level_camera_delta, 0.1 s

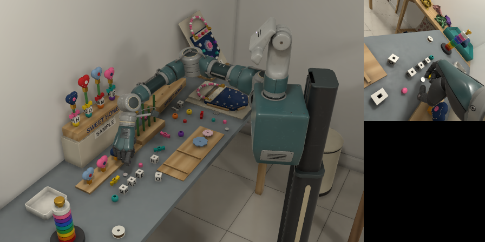R -195 1106 1322, 1 100 0, -15 0 -99, 12, tips 18 28 107, 18 66 108, 7 44 74, -10 40 66, -22 39 59. Base. Camera 1155, 0 57 82, 100 0 0

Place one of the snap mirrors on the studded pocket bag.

R484512474500496500501t500500500i500500500m500500499r500501499l500500500 B500500500
